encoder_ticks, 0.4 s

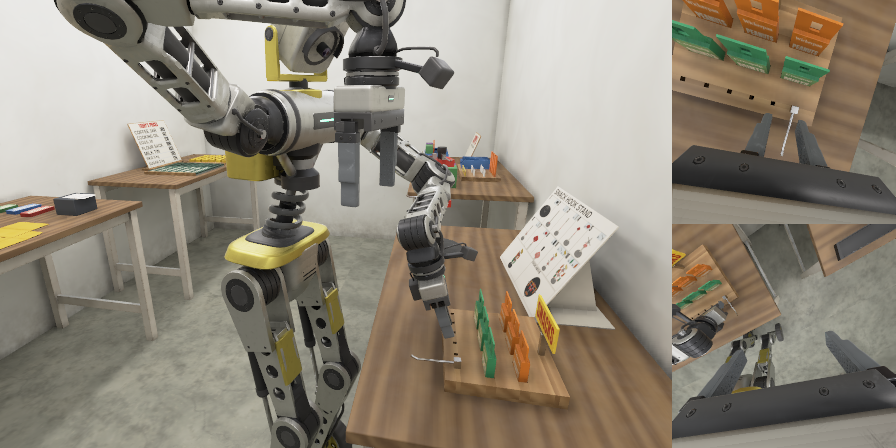R joints -11 123 24 115 123 -85 34, 348 -319 1165, 0 0 -100, 0 -100 0, 110. L joints 57 0 -92 83 38 -89 103, 411 -59 829, 32 10 -94, 30 -95 0, 34. Torso joints 471. Base. Camera 541 -782 1277, -44 84 -31, 89 46 -1
1920,3447,2324,3361,3453,1078,2439,110,2702,2049,1003,2988,2486,1037,3225,34,471,0,0,2048

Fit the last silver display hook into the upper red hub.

1920,3446,2325,3361,3453,1078,2439,110,2690,2006,980,2932,2452,1071,3206,34,471,0,0,2048
